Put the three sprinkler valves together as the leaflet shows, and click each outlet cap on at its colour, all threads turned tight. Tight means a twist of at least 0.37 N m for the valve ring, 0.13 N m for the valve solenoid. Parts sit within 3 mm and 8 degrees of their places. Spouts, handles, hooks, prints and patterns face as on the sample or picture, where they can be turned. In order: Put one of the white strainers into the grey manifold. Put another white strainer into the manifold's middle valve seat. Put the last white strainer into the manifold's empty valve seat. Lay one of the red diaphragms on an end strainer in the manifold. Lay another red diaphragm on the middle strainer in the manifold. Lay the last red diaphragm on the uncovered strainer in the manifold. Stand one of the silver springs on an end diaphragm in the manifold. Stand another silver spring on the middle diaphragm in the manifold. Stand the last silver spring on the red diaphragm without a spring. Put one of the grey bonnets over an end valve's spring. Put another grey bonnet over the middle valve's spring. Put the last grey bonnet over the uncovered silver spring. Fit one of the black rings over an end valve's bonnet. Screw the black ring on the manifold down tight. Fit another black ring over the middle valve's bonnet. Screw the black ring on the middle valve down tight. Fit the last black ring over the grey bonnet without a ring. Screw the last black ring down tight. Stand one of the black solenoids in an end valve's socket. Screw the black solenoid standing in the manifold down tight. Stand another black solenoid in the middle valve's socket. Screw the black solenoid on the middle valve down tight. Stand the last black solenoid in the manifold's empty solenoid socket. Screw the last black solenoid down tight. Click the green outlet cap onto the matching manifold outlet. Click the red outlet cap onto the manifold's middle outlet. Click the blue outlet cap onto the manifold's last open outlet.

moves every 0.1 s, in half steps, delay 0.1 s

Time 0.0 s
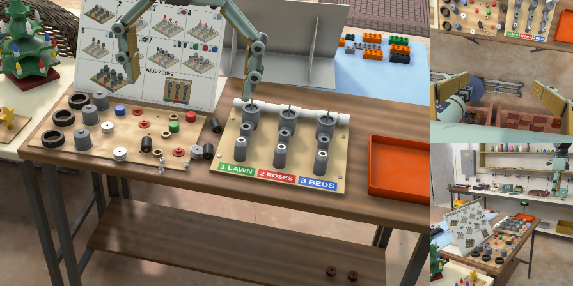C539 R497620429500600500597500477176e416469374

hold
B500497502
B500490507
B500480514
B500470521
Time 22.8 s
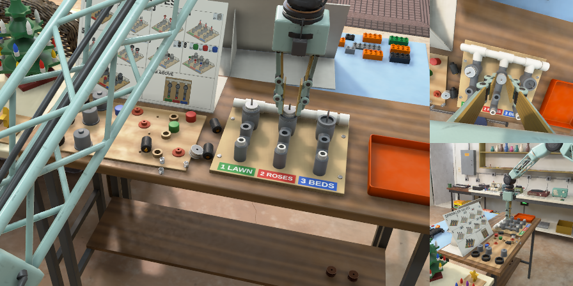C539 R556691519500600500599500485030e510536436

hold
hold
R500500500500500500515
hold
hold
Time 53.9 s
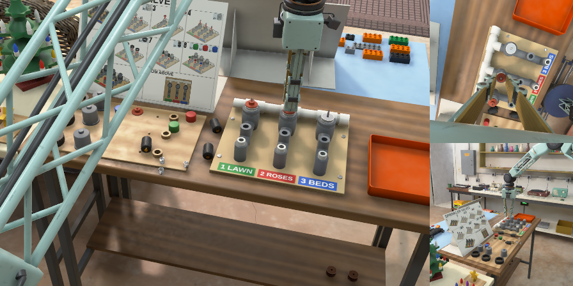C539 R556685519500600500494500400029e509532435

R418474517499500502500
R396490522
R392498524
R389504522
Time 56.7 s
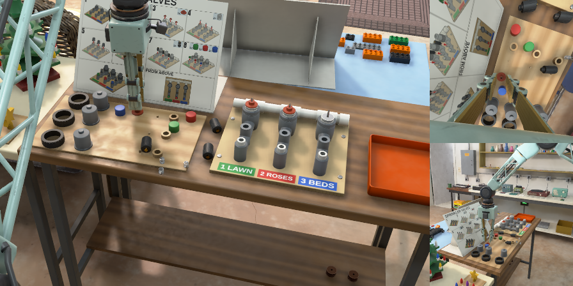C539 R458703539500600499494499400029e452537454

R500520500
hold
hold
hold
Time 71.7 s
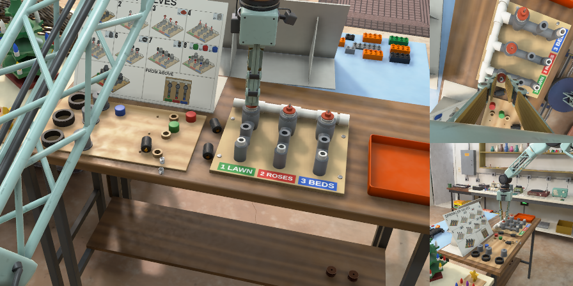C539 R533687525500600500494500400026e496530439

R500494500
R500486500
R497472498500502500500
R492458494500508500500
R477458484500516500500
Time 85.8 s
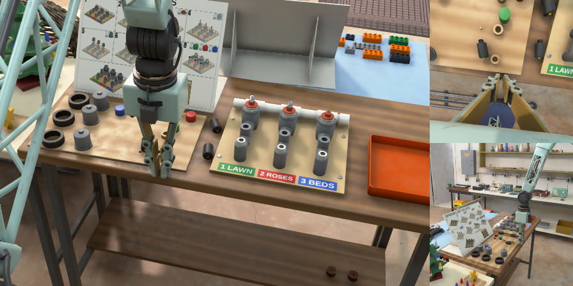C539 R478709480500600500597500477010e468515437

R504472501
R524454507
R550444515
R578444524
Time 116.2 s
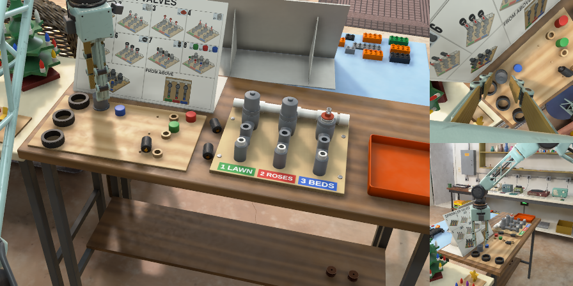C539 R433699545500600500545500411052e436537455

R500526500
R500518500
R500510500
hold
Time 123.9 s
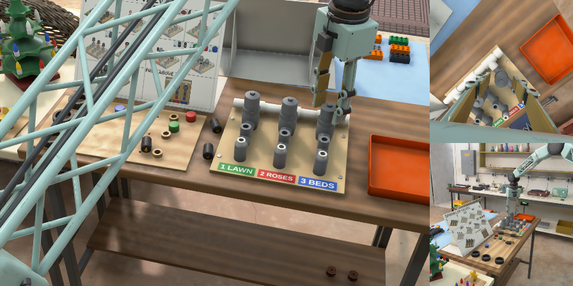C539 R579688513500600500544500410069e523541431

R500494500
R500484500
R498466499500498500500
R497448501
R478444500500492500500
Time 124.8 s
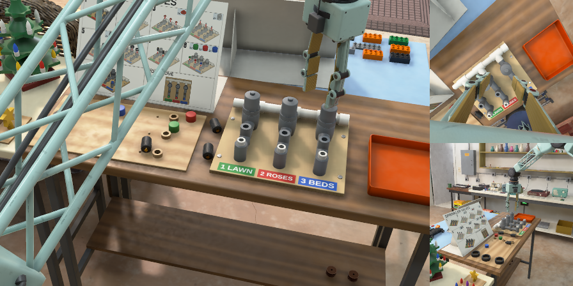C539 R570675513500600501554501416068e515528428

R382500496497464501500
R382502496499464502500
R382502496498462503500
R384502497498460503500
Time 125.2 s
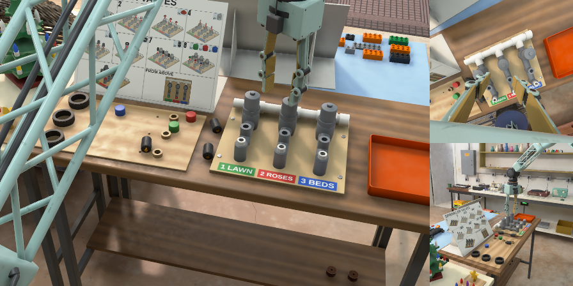C539 R545675512501600501573500432068e501518428

R384504497498460503500
R385506495498460503500
R390510496498460503500
R391514497498460503500
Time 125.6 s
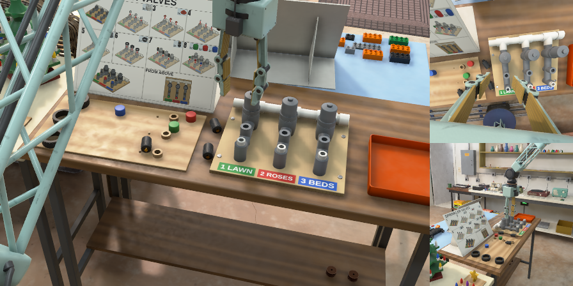C539 R521675511501600501590499456068e488512429

R391512497499460502500
R391516497499460502500
R392518495498460503500
R392518495498458503500
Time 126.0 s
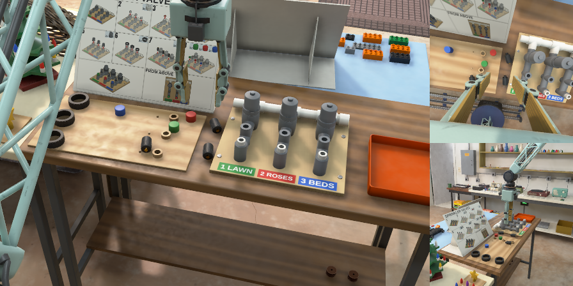C539 R498679510502600500599499484068e475509431

R393516498499460504500
R391516497501460503500
R391516497501460503500
R388516494499460502500
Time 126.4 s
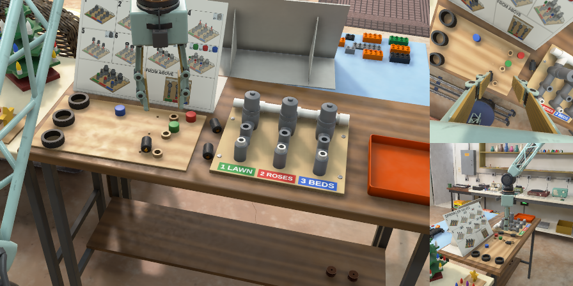C539 R476682509501600500599499514068e462508433

R389516497499460502500
R387516496499460504500
R385518495499462504500
R384518497501462503500
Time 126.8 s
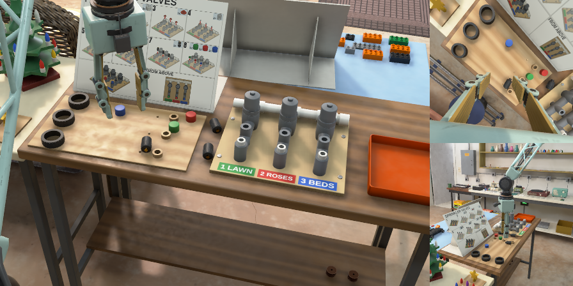C539 R452686508501600500590499543068e447509435

R384518497499464502500
R387518496499466502500
R390522496499468504500
R400524495499472504500
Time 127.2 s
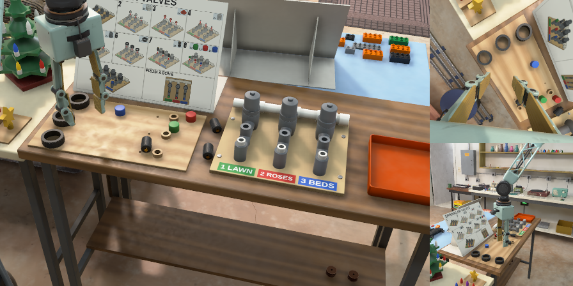C539 R428689508502600500576499565068e432511437

R417526497501478503500
R442528500501486503500
R469526499
R490520501
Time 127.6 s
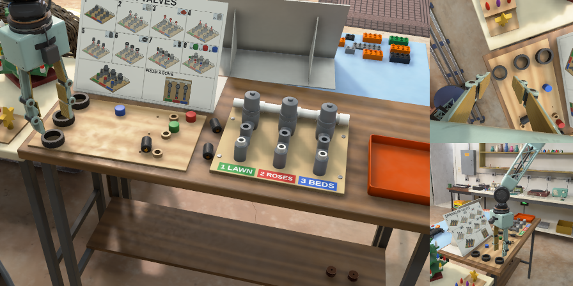C539 R410695507502600500564499577068e420515438

hold
R500500500
hold
hold
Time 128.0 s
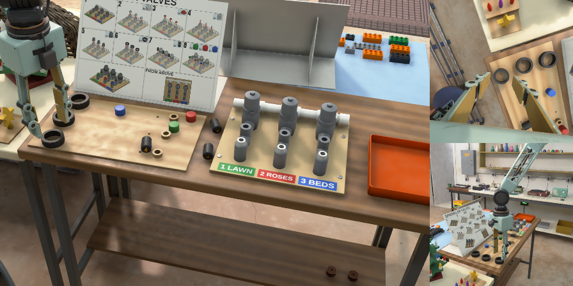C539 R409697507501600500564500577068e420516440

R500512500
R501526498
R500540500
R500542500
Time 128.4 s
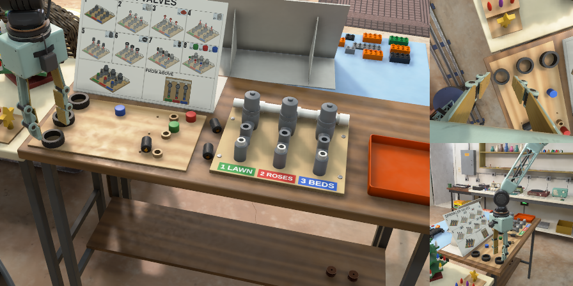C539 R409700507500600500564500577068e420518441

R500534500
R500522500
hold
R500504500
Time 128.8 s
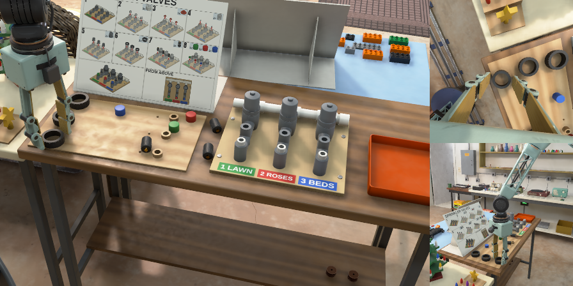C539 R409707507500600500564500577068e419523444

hold
hold
R500500500500500500480
hold
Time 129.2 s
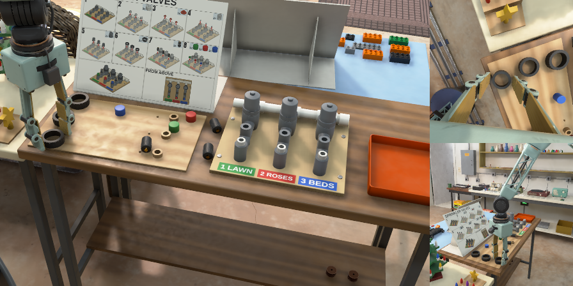C539 R409707507500600500564500577068e419523444

hold
hold
hold
hold
R500500500500500500494
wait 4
R500486500
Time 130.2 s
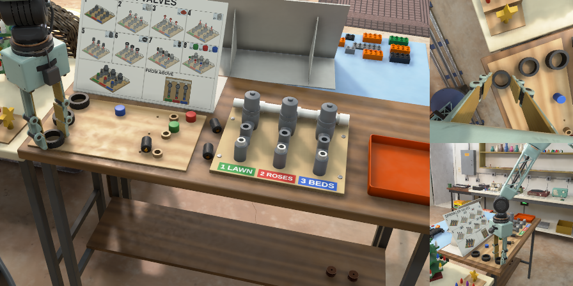C539 R409707507500600500564500577053e419523444

R502470501500498500500
R513452502500494500500
R533446505500488500500
R564448509499478502500
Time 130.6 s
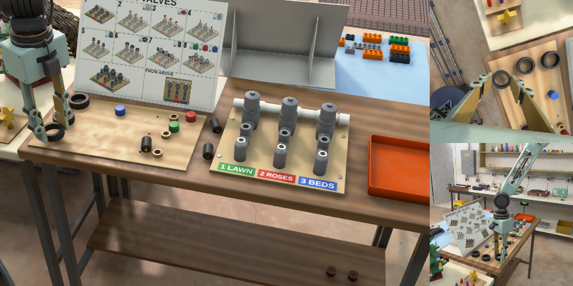C539 R411700507500600501561499579053e420519442

R592456514499468502500
R609468518497462501500
R613474516498460499500
R613480516499458497500
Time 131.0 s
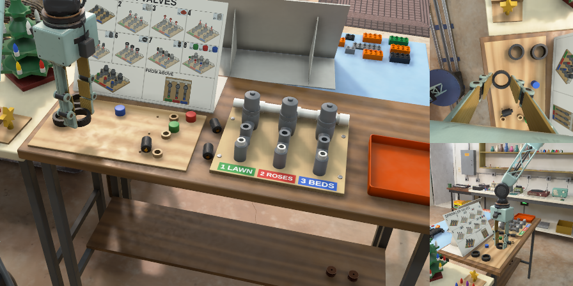C539 R430691510499600500541501591053e433513439

R611480514502458497500
R609478518502456497500
R607478517501456498500
R605478516499456497500
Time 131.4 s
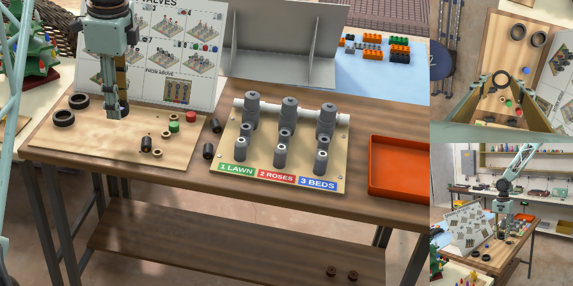C539 R453687513499600500510500599053e447512438

R605480516501458496500
R604480514501458496500
R605480516501456498500
R605480516501456498500
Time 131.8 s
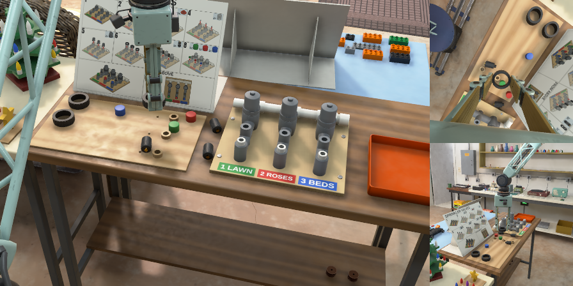C539 R475683516499600499479500598053e460512437

R605480516501456498500
R608478515502456497500
R611478514502458497500
R613480516501460498500
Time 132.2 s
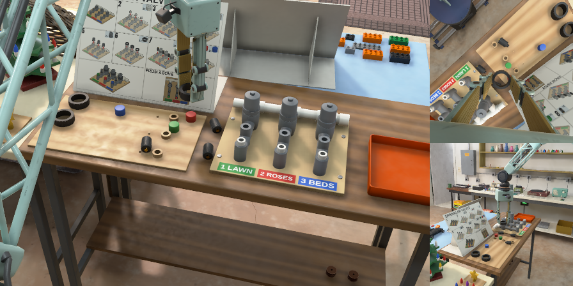C539 R497678520499600500448500586053e473514435

R611482517499460497500
R610486516499462497500
R605492516502466497500
R590510513502474497500
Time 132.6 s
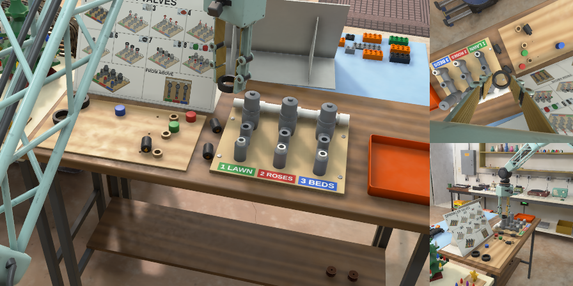C539 R521674523499600499426500567053e486519435

R565522510502484497500
R536528507
R514524505502498497500
R501514498
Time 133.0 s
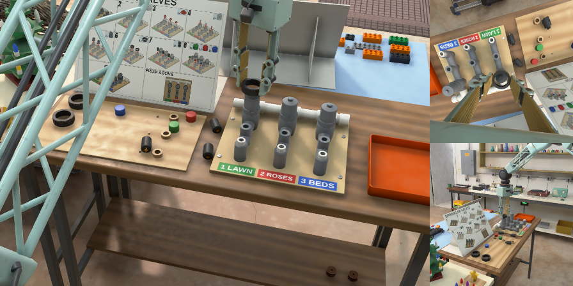C539 R533678525499600499420500559053e495526437

hold
hold
hold
hold
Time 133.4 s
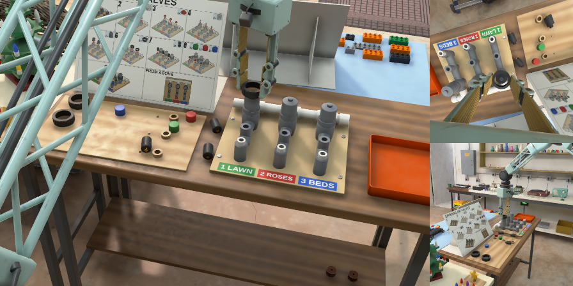C539 R533680525500600500419500559053e495526437

R501504503
R501510503
R501514503
R499512502
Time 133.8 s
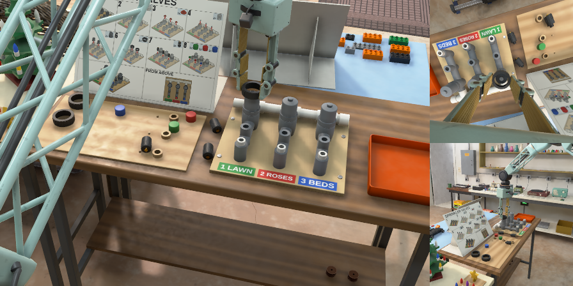C539 R533681525500600500419500559053e495527437

R500510500
R500510500
R500512500
R500512500
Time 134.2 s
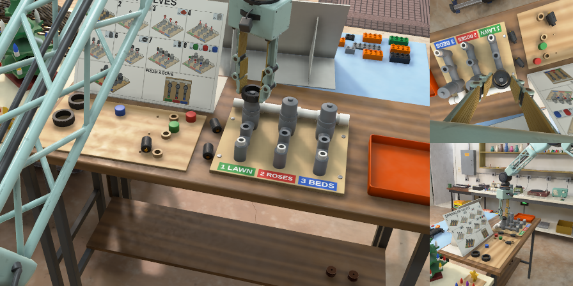C539 R533683525500600500419500559053e495528438

R500512500
R500510500
R500512500
R500512500
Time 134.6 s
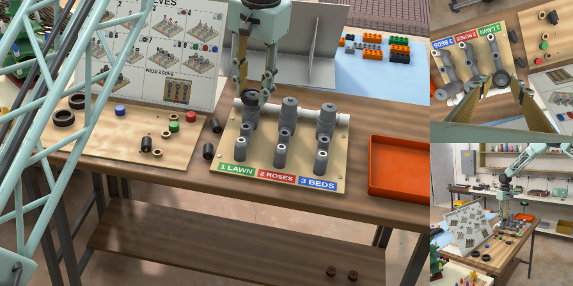C539 R533686525500600500419500559053e496529439

R500512500
R500512500
R500512500
R500512500
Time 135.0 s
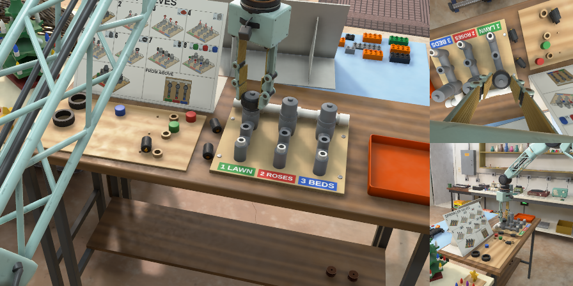C539 R533688525500600500419500559053e496531440

R500510500
R500510500
R500512500
R500512500
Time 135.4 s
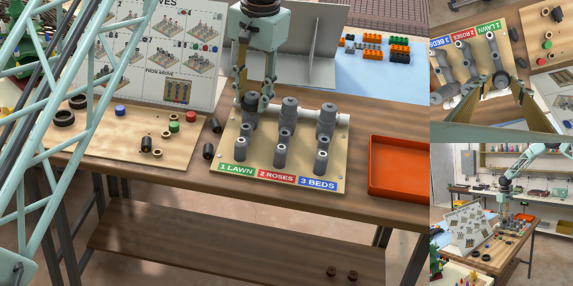C539 R533691525500600500419500559053e496532440

R500508500
R500500500500500500500
R500498500500500500500
hold
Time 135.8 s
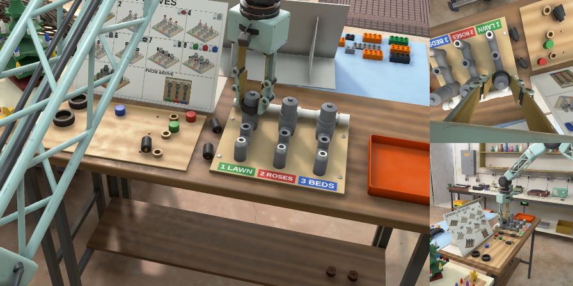C539 R533692525500600500420500559053e496533441

hold
hold
hold
R500498500500504500500
R499498502500528500500
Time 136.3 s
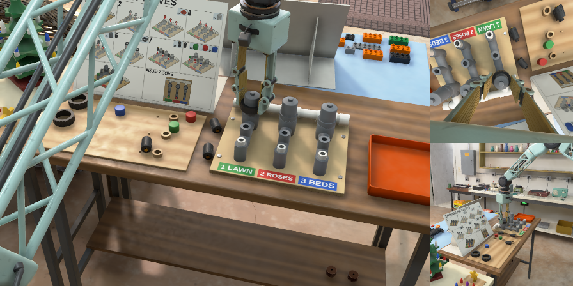C539 R533692525500600500420500559053e497533441

R499500502500556500500
R500500500500574500500
R500500500500582500500
R499500502500586500500
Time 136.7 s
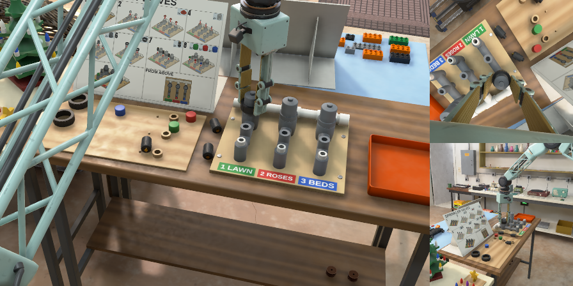C539 R533692525500600500450500587053e497533441

R499500502500586500500
R499500502500586500500
R499500502500584500500
R499500502500586500500
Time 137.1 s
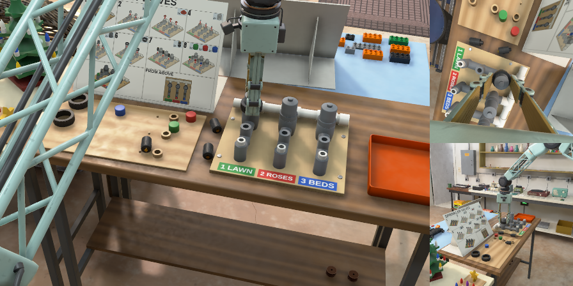C539 R533692525500600500511500599053e497533441

R499500502500586500500
R499500502500586500500
R499500502500586500500
R499500502500586500500
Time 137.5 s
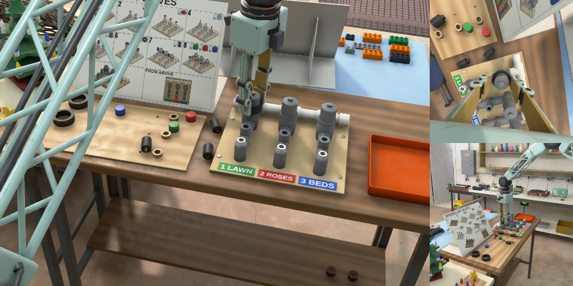C539 R533692525500600500567500574053e497533441

R499500502500584500500
R499500502500584500500
R499500502500582500500
R499500502500582500500
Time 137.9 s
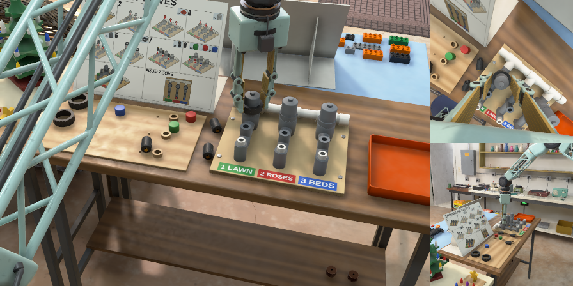C539 R533692525500600500598500521053e497533441

R501500503500582500500
R501500503500582500500
R501500503501582498500
R501500503501582498500
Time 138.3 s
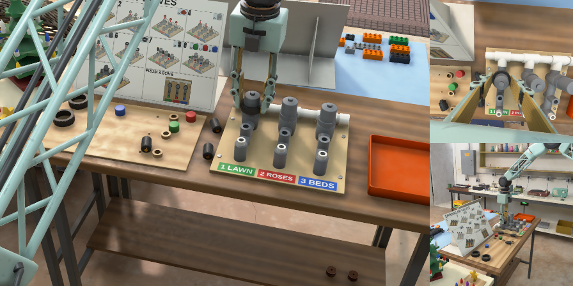C539 R533692525500600499593500463053e497533441

R501500503501582498500
R501500503501582498500
R501500503501582498500
R502500501500582500500
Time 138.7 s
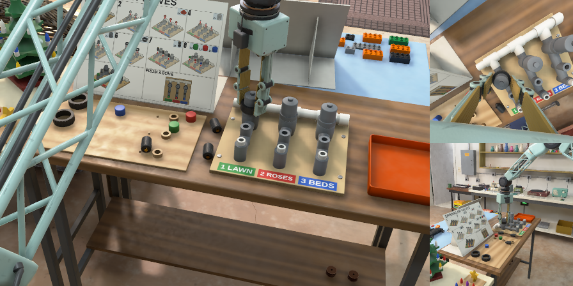C539 R533692525500600500555500416053e497533441

R502500501500580500500
R502500501500580500500
R502500501500582500500
R502500501500584500500
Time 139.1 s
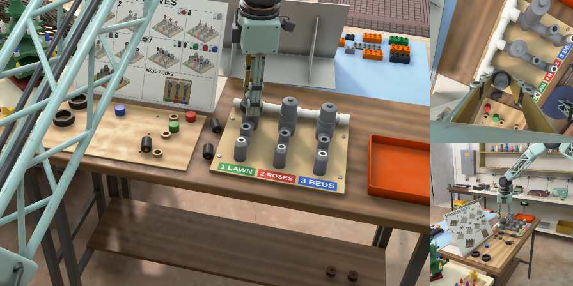C539 R533692525500600500499500400053e497533441

R500500500500582500500
R500500500500582500500
R501500498500582500500
R501500498500582500500
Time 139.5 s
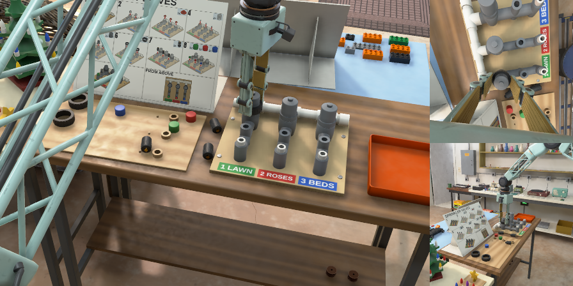C539 R533692525500600500442500419053e497533441

R501500498500584500500
R501500498498586499500
R501500498500586500500
R499500497500584500500
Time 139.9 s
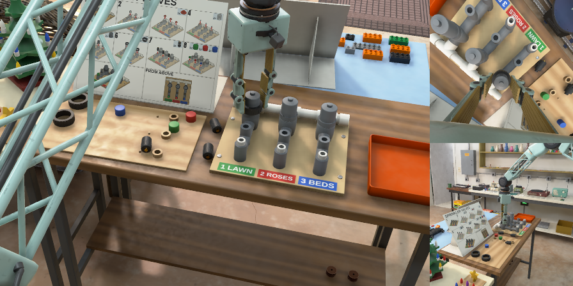C539 R533692525500600500406500467053e497533441

R499500497500574500500
R499500497498560499500
R499500497500538500500
hold
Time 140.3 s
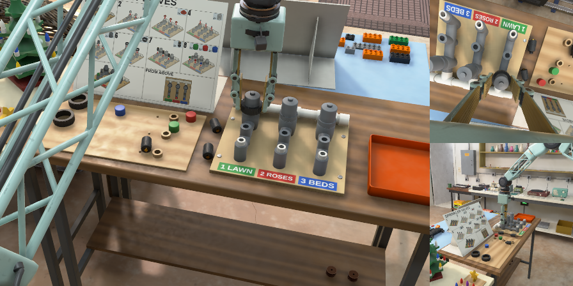C539 R533692525500600500401500517053e497533441

hold
R499500497497500501511
hold
hold
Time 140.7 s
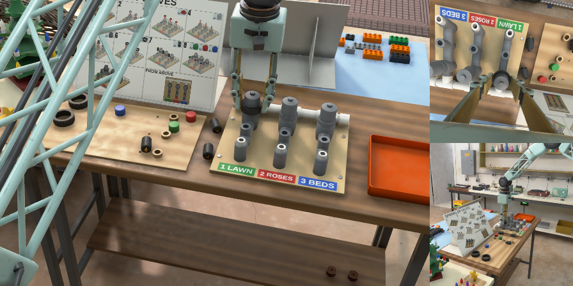C539 R533693525500600500402500520054e497533441

hold
R499500502500498500500
R500500500500478500500
R500500500500452500500
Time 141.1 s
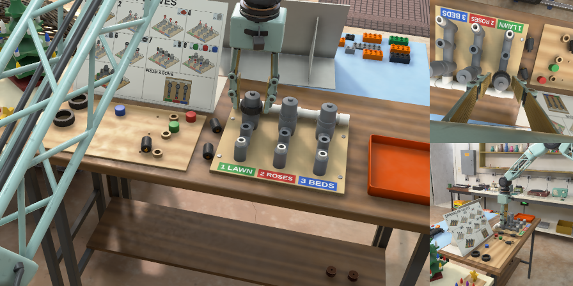C539 R533692525500600500402500518064e497533441

R502500501500432500500
R500500500500422500500
R500500500500418500500
R500500500500418500500
